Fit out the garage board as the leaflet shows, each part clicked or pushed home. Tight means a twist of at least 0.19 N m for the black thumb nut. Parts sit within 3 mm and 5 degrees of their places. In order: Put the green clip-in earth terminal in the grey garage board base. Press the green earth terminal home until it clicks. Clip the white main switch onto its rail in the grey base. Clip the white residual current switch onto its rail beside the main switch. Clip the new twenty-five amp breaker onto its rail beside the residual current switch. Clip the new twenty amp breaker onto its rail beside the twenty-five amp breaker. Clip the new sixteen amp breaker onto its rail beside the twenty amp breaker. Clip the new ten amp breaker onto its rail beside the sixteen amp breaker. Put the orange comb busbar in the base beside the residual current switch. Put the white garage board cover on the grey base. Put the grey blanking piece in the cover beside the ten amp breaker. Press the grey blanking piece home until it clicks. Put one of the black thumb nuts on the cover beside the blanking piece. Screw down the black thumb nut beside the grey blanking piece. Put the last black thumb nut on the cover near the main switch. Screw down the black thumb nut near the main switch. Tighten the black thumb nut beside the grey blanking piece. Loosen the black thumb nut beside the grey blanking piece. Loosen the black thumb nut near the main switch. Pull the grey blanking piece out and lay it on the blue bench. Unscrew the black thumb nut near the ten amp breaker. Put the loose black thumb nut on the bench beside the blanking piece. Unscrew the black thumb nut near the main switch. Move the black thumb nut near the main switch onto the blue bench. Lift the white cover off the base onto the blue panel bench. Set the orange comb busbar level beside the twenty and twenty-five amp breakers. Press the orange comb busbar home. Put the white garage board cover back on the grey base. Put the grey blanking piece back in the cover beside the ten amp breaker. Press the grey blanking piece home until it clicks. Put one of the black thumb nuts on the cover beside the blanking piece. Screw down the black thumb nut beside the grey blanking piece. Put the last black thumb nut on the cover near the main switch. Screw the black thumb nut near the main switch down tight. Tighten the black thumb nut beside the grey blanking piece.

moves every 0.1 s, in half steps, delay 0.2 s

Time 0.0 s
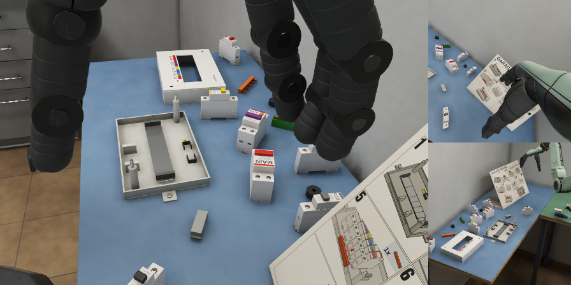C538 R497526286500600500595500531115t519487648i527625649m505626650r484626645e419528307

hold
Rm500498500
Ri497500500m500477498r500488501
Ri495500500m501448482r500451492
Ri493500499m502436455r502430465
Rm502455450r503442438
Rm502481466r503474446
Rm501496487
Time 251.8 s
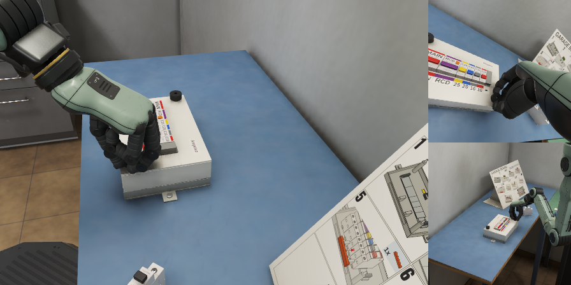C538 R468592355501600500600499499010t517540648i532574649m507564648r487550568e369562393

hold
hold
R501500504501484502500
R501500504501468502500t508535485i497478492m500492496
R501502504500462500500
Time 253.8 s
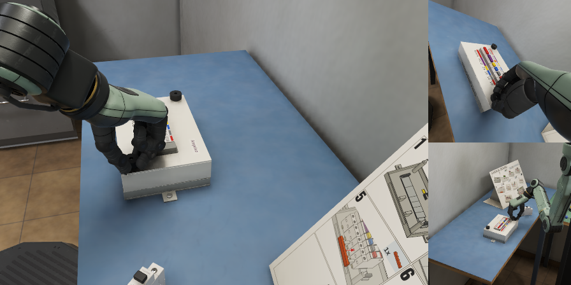C538 R469592355500600500562499579010t519540648i532575650m507564648r486552568e389559378

Rt509534485
Rt507526490i495482493m500494497
R495500504t502509497i498494498m500498499
R495498504t500499500i501500500m500501500
Ri501500500
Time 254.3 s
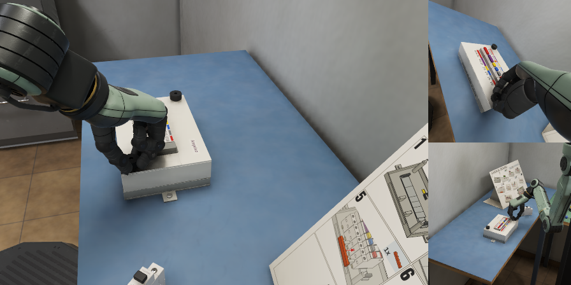C538 R469592355500600501562499579011t517540648i531575649m507565648r486552568e389559378

Ri500501500
Rt500500499i500501500m500501500
Rt500498500i500503500m500503500
R495498504t501494500i500507500m500511500r500498503
R497492503t502492501i499508500m501517501r501497507
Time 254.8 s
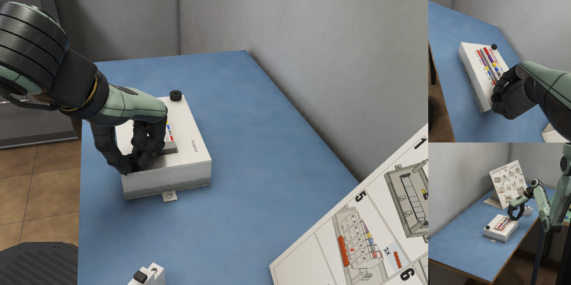C538 R469592355500600500562499579015t517538648i533578650m507567648r486552568e389559378

R498478501t502494501i499505500m502517501r501497508
R501466504500504500500i499501500m501508501r500499507
R507468530500520500500i499498500m501500500r500499505
R515476558498540501500t501500500m500497500r500500503
R518484581498552501500i499498500r500500502
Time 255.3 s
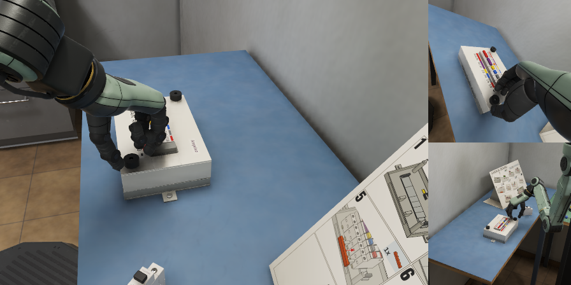C538 R469586356500600500564500577036t518530649i531585650m508586650r486549577e388559379

R521488590500558500500
R521490584500558497500i500499500
R520494577500554497500
R519496573502550499500
R518498571502548499500
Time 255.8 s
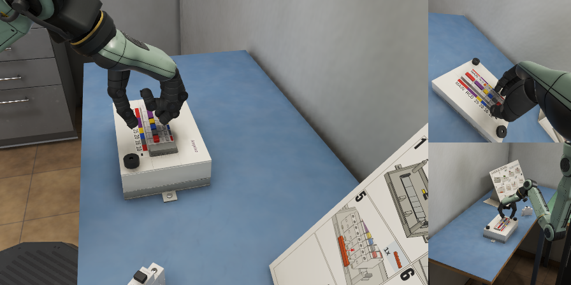C538 R474582378499600500593501536034t519530649i531582650m508583649r486549580e375562391

R518500568500546497500
R517500567499544498500
R517502567500544500500
R518506568502546499500
R516510560502542499500
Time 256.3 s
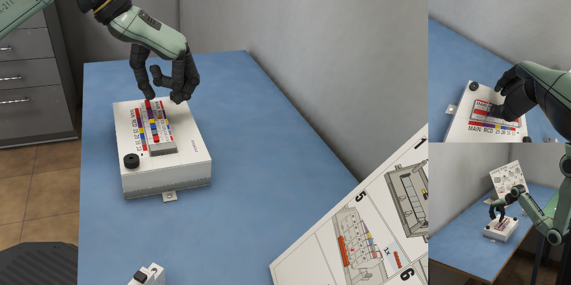C538 R479582397499600499600501492034t519530649i531582650m508583649r486549580e372562393

R511514548502532499500
R507512530502520499500
R502506512500508500500
hold
hold
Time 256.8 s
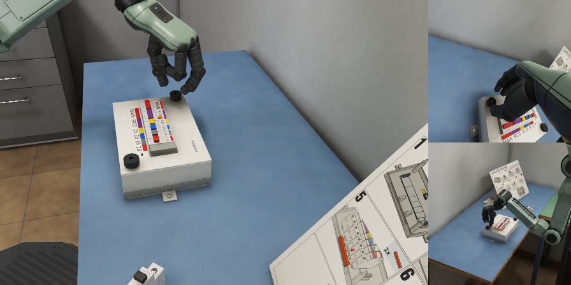C538 R482585410500600500593500463034t519530649i531582650m508583649r486549580e377562395

hold
R499516498
R496532498
R497534500
R497526500
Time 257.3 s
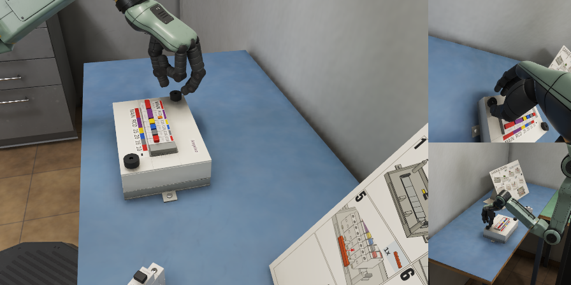C538 R482587410500600500593500463034t519530649i531582650m508583649r486549580e375562395

R500512500
R500504500
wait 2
Rt500503500i500497500m500497500
Rt500505500i500496500m500496500
Ri500496500m500496500
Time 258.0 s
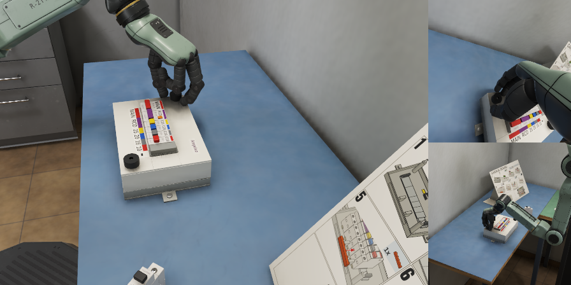C538 R482592410500600500593500463033t519530649i531581650m508582649r486549580e374562394

Rt500505500i500496500m500496500
Rt500505500i500496500m500496500
Rt500505500i500495500m500496500
Rt500506499i499500500m500496500
Rt500506500i500501500m500496501
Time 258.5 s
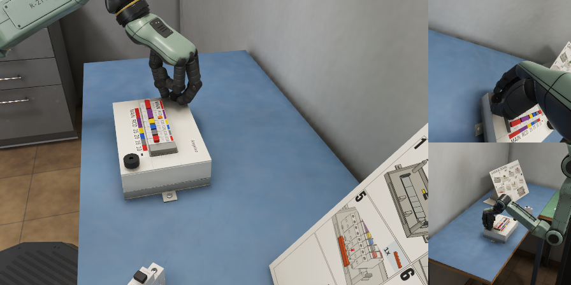C538 R482592410500600500593500463022t519535649i531576650m508575649r486549580e374562394

Rt500501500m500496501
Rm500495500
Rt502515496i499493498m500494497r500500499
Rt503530489i498486495m499488493r500500496
Rt505541482i497481493m499484490
Rt505539483m499484492r500500496
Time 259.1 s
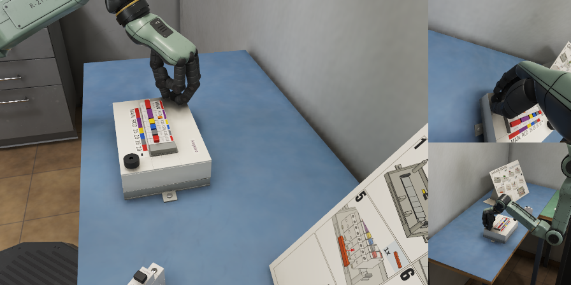C538 R482592410500600500593500463017t519537649i531575650m508571650r486549579e374562394

Rr500500497
Rr500500497
Rr500501497
hold
R503502500500488500500r500501497
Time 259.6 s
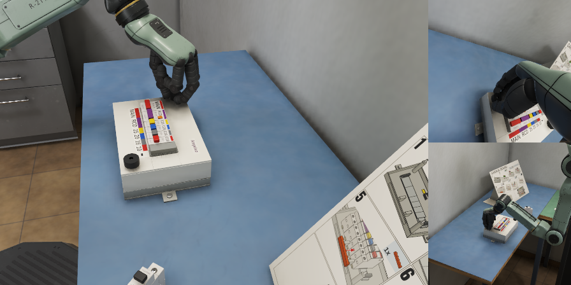C538 R481592410500600500593500463014t519539648i531575649m509570649r486549573e374562394

R503502500500468500500
R503502500499456498500r500501497
R503502500500452497500
R503502500502450499500
R503502503500450500500t499537484i497480493m499488494r500501499
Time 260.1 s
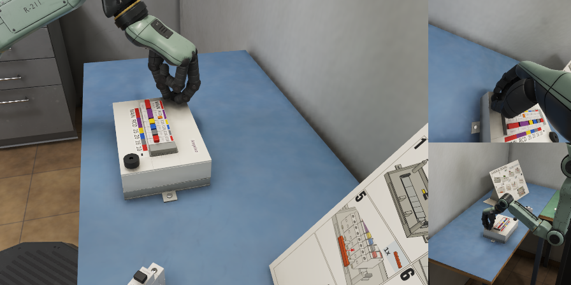C538 R481592409500600500599500486014t523539649i531575650m508568649r486550569e371562393

R503502503500450500500
R501502504500450500500t495537484m499491495
R501502504500462500500
R501502504500480500500t491536484i498478492
hold
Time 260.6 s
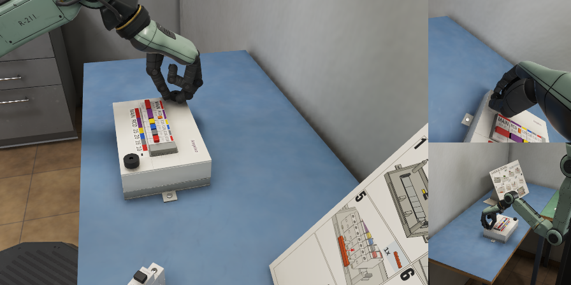C538 R482592409500600500596500530011t529540648i529577650m507564648r486552567e373562393

Rt489536484i498477492
hold
Rt488536483m501494496
hold
R502502506498486501500
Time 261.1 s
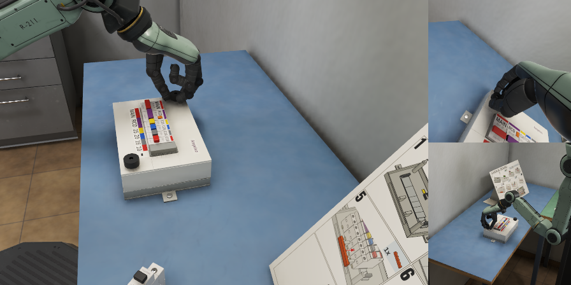C538 R482592409500600501594499533011t524540648i530577650m507564647r486552567e373562393

R498502507498468501500t514528488m499490495
R492502506498456501500t516522491
R488502505500452503500t514515494i498482493m499484492
R487502503500452503500t514516493i498481493m500482491
R486502502500452503500t513516493
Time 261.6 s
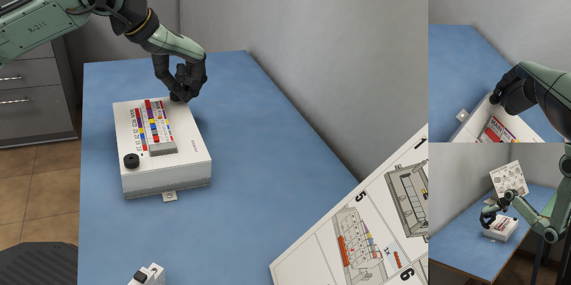C538 R484592409501600500584499554000t509561640i529572649m507569649r486552567e380562392

R486502502501462502500
R484504503501480502500t512517493i497479493m494480490
hold
Ri497480492m496478489
Rt512516492
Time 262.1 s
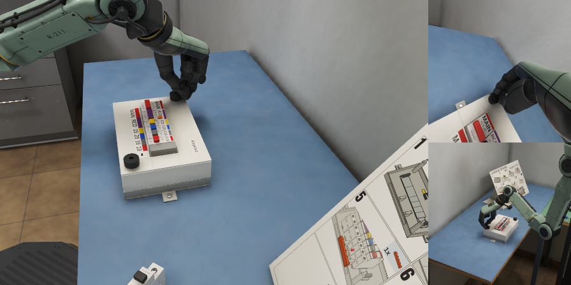C538 R484591410502600500565499576000t511563640i530571650m508570651r486552567e386561391

R485506497i498479491m499477488
hold
R482504497t509512495i497482493m494479489r500500501
R480502498t507494503i498494497m494491494r500498505
R480500498t506473507i499507499m496505497r500497509
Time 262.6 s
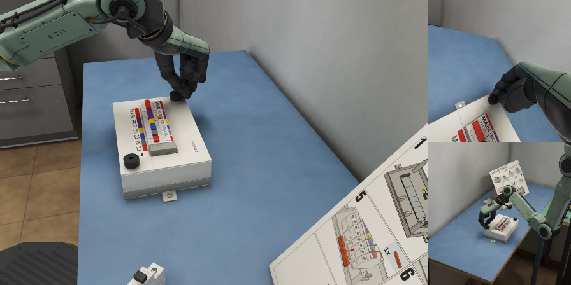C538 R484591410502600501565498576000t514564640i532570650m513571652r486552568e386561391

R482498497t505466508i500512500m498511498r500500508
R483498499t506461509i500512500m499510499r500499507
Rt510464507i500507500
R497502503t506481502i500501500
R501498502t503494501
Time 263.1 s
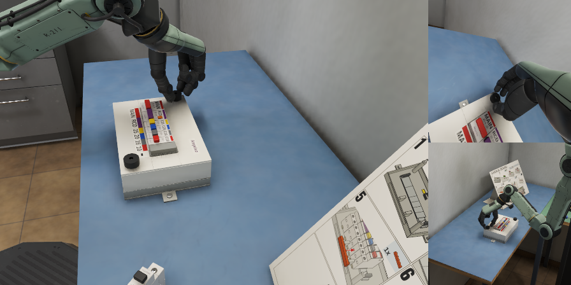C538 R482590409501600500564499577034t518530648i531584650m509582650r486549579e385561391

R499494498t503496501
R496486498
R496484498500512500500t502498501
R498492501498534501500t502499501
R500500503498548501500t499503500
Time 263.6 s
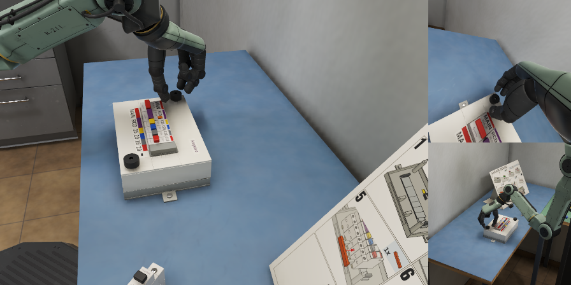C538 R482588409500600500567499575039t521525649i531583650m509583650r486548579e385561391

R500500500500554500500t498505499
R499504498502554499500
R498510501499554498500
R498516501499554498500
R501518502499552498500
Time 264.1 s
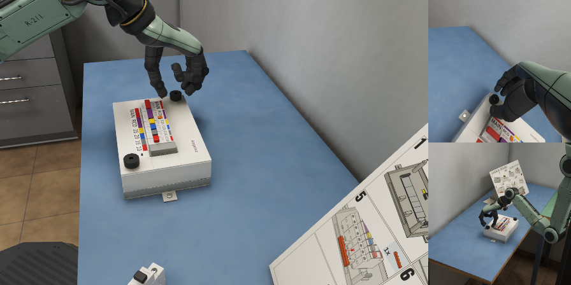C538 R482589409500600500594500534034t519529649i531583650m509583650r486548579e375562393

R501514502500540500500
R500508500500520500500
hold
hold
Rt500501500i500498500m500498500
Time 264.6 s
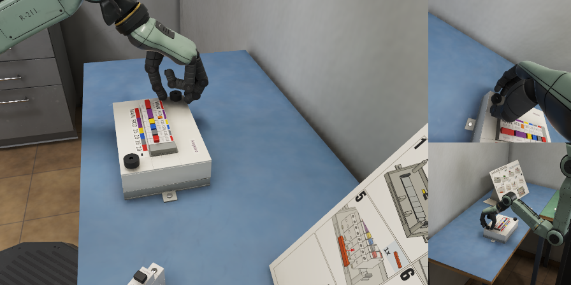C538 R482592409500600500600500505034t519529648i531583650m509583650r486548579e371562393

Rt500504500i500495500m500495500
hold
R500502500t500504500i500495500m500495500
Rt500504500i500495500m500495500
Rt500504500i500495500m500495500
Rt500505500i500499500m500495500
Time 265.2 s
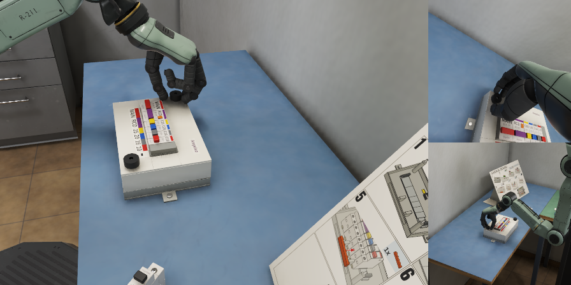C538 R482592409500600500600500505025t519532649i531577650m509577650r486548579e371562393

Rt500505500m500495500
Rt500502500m500495500
Rt500507498i499495499m499497499
Rt502522493i498487496m499491495r500500497
Rt504535486i497482493m499485491r500500496
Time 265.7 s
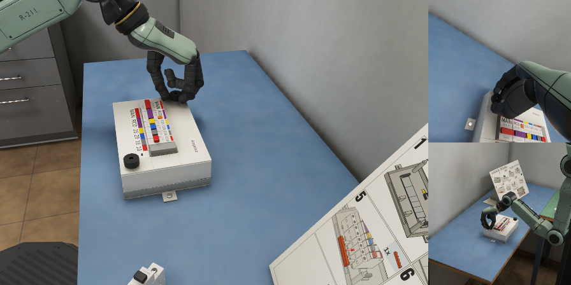C538 R482592409500600500600500505018t519536649i531574650m508571650r486548579e371562393

Rt505538484i497481492m499484491
Rt505535486i497481493m499485493r500500497
Rr500500497
Rt505536485i496480493m498484493r500500497
R500502503500496500500r500501497
R500502503500480500500t506537484m499485492r500501497
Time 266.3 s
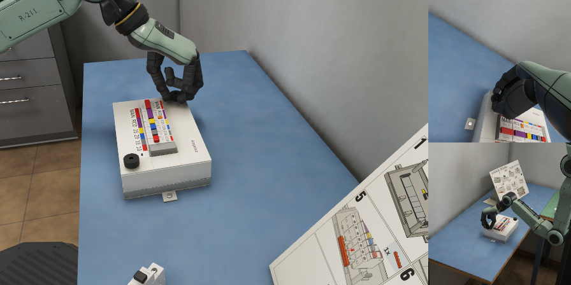C538 R482592409500600500600500505014t519538648i532574650m508569649r487548573e371562393

R501502502500464500500i497479492m501489494r500501497
R501502502500454500500
R500502503500452500500r500501498
R500502506498452501500
R500502506500452503500t500536485i495476491m499493496r500502498
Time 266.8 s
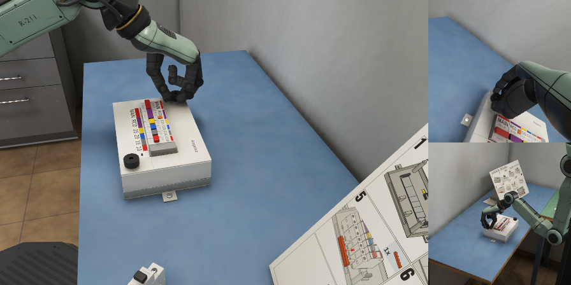C538 R482592409501600500595499532012t523539648i532575650m508564647r486550569e374562393

R497502505500452503500
R498502504500454500500t497535484
R498504504500470500500t495535485
Ri498477491m500496497
Rt492535485
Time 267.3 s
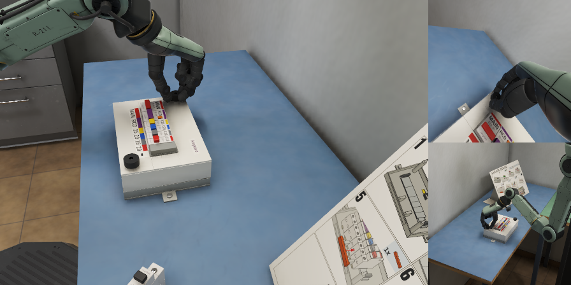C538 R482592409501600501575499567010t527540648i530577651m507562647r486552567e381561392

Ri498475491
Rt491534485i496474490
hold
R498502504498494501500t490534485m501496498
R500502506498480501500t490534485i498476492
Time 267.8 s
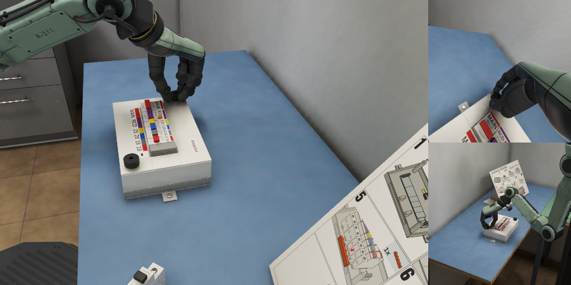C538 R482592409501600501574499568010t527540648i530577650m507562647r486552567e382561392

R500502506498466501500
R497504505498460501500t496532486i497473490m500498499
R492504506498458501500t513529487i495474491m499490495
R487502503498456501500t514525489
R486502499498456504500t514523490m499484492
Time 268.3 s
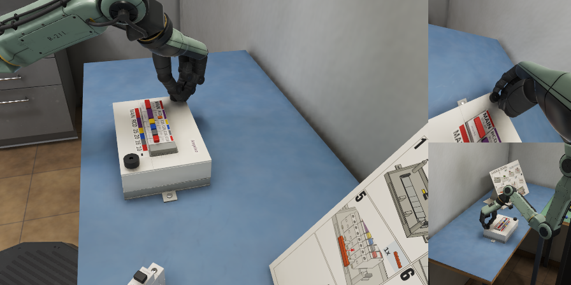C538 R484592409501600501556499583000t508553643i531574650m508565648r486552567e390560390

R486504499498458504500i498476491
R483504499500460503500t513525489
R483504499500474503500m496483492
hold
R482504497500496503500
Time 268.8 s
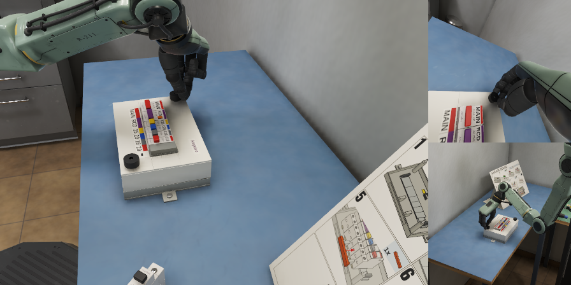C538 R484591410501600500523499597000t510552644i533574651m510565649r486552567e399558389

Rt514527488i494475491
hold
hold
hold
R485502494t513516494i495484493m505492494r500499503
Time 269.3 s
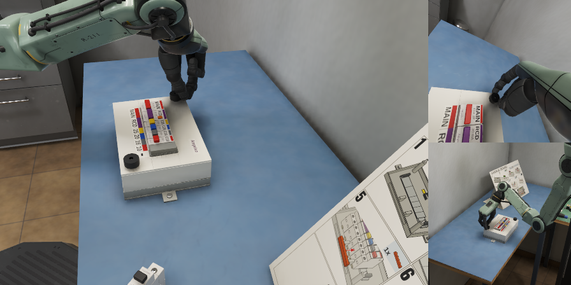C538 R484591410501600501522499598000t508552644i534573651m502563649r486552567e399558389

Rt512494501i497498497m506508499r500497507
R488500495t509479504i500509499m503517501r500499509
Rt509476505i498510499m501518502r500497508
R489498499t512478504i499509499m501513501r500499506
Rt505491501i498504499m501505500
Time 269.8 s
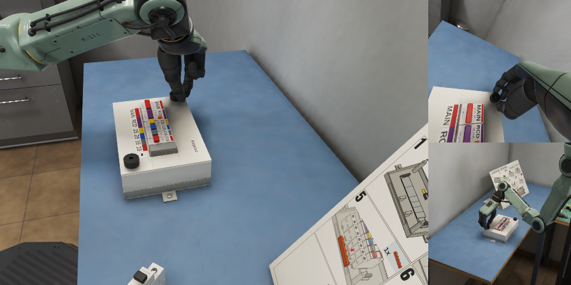C538 R483591409500600500521500598026t516534648i532581650m507579650r487549576e399558389

R503496500t502499500i499500500
R500488500t499503500
R496480501500504500500
R496486501500528500500
R497494503500556500500
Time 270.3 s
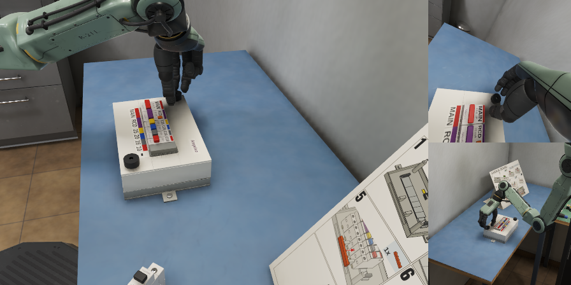C538 R482589409500600500522500598037t520528649i530584650m508584650r486548580e399558389

R497500503500566500500
R500500503500568500500
R501500502500568500500
R501502502499568498500
R500508500499568498500
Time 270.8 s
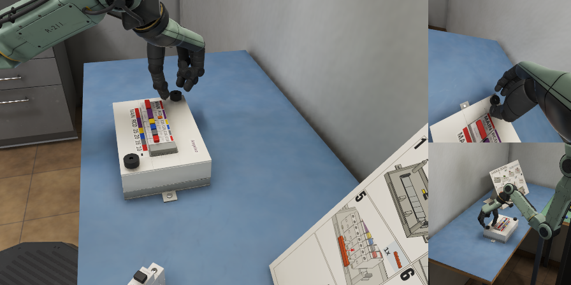C538 R482588410499600500573500569036t520528649i530584650m508584650r486548580e384561392

R498516501499568498500
R500518503499566498500
R501516502499562498500
R503510500500540497500
hold
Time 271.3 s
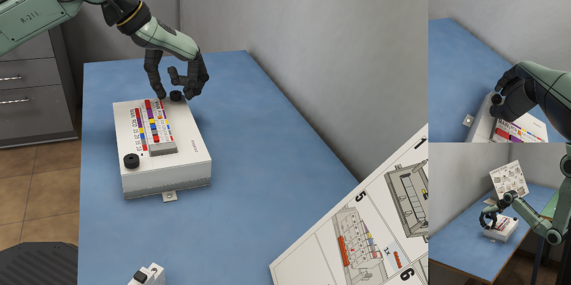C538 R482591410500600500599500512036t520528649i530584650m508584650r486548580e372562393

R500502500500502500500
hold
Rt500501500m500499500
Rt500505500i501496500m500496500
Rm500495500
Rt500506500i500495500m500495500
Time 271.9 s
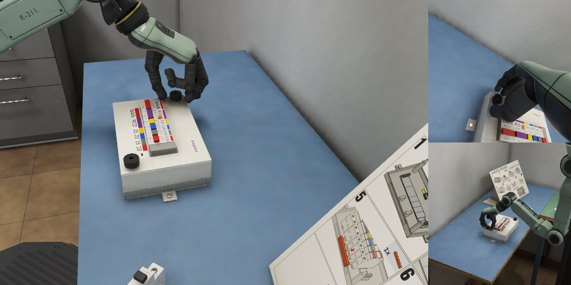C538 R482592410500600500600500506035t519529649i530583650m508582650r486548580e371562393

Rt500505500i500495500m500495500
Rt500505500i500495500m500495500
Rt500505500i500495500m500495500
Rt500506500i500495500m500495500
R500504500t500501499i500495500m500495500
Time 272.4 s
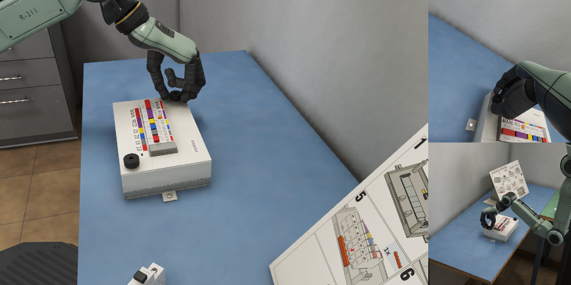C538 R482591410500600500600500506021t519535649i531575650m508574650r486548580e371562393

Rt500507498i499498499m500498499
Rt502523492i498491496m500491495r500500498
Rt504538485i497484494m499485492r500500496
Rt505543481i497481492m499482490
Rm499482491r500500496
Ri497480492r500500497
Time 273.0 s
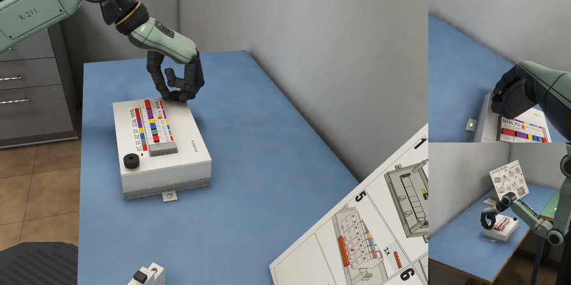C538 R482592410500600500600500506015t520538648i531573650m508572649r486549577e371562393

Rr500500497
Rr500501497
R501502502500486500500
R501502502500470500500r500501497
R500502500500460500500
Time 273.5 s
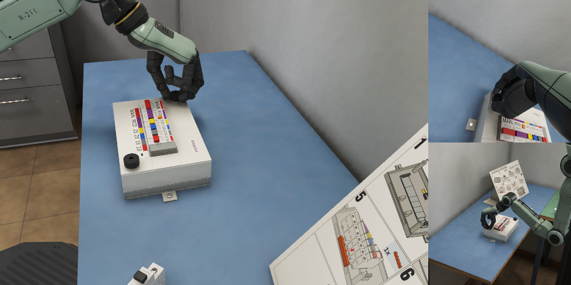C538 R482592410500600500600500507014t520538648i532572649m508572649r486549572e371562393

R500502500500458500500r500501497
R500502503500458500500
R500502503500458500500t498539482r500502498
R498502501501458502500
R497502503501460502500
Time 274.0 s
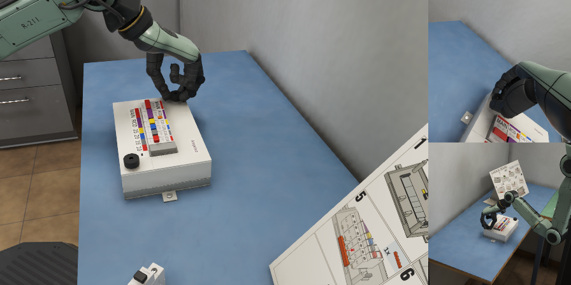C538 R482592410501600500591500541013t526539648i532573650m508570649r486551568e375562393

R497502505500472500500
Rt494539482i495477491m499488493
hold
hold
Rt492538483
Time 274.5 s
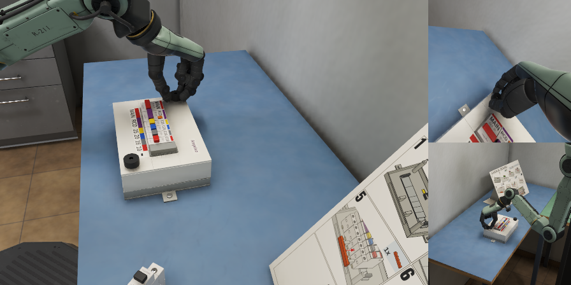C538 R482592409501600500579499561012t527539648i531574650m507567648r486552567e379562392

hold
R495502504498496501500
R495502504498486501500t491538482m501488494
R497502503498472501500
R495502504498466501500
R495502504500464500500t490538482
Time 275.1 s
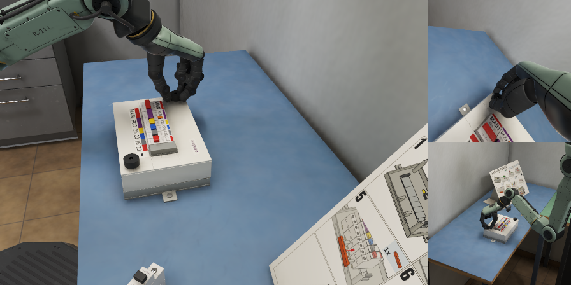C538 R482592409501600500575499566012t526540648i530575650m507568648r486552567e382561392

R495502504501474502500
hold
R495502504498496501500
R497502503t500536484i496478491m499483491
hold
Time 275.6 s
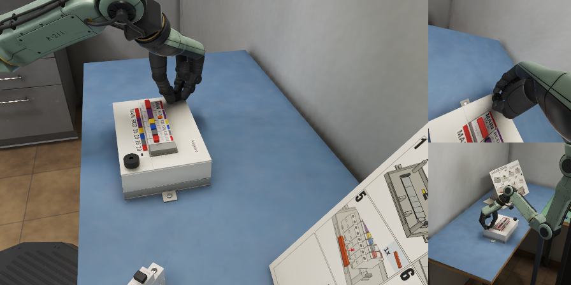C538 R482592410500600501560499580013t515541647i531574650m508572649r486552567e386561391

Rt508535485m499480490
hold
R500500497498488501500t511535485i496481492
R500500497498474501500
R500502497500468500500
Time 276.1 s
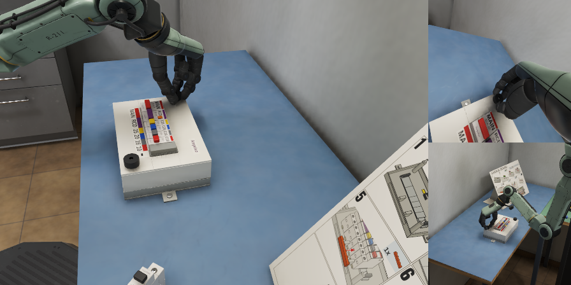C538 R481592410500600500559499581011t510541647i531571649m506572649r486552567e387561391

R499502498500466500500t511536485i496480492
R499502498498476501500
hold
hold
R499502498500486500500t511536484i495479491
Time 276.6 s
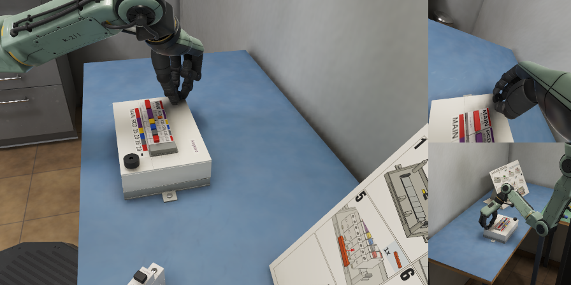C538 R482592410501600500537500593012t513541647i532572649m506571649r486552567e393559390

R499502498500472500500
R499502498498466501500
R497502497500468503500
R496502498501480502500i497476490m501484492
R494502500500492500500
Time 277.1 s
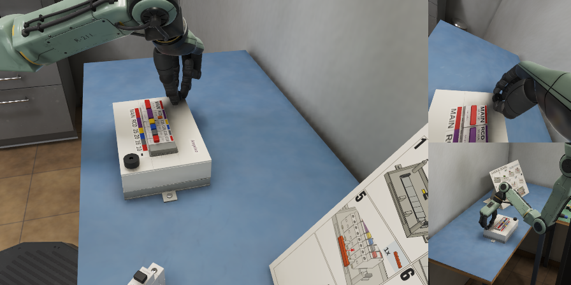C538 R482592410501600500518500598013t517540648i530574650m506570649r486552567e400557389

hold
hold
R493500498t507528489i495482493m499487494
R493498498t503510497i498494498m500495498
Rt501500500i500501500m500499500
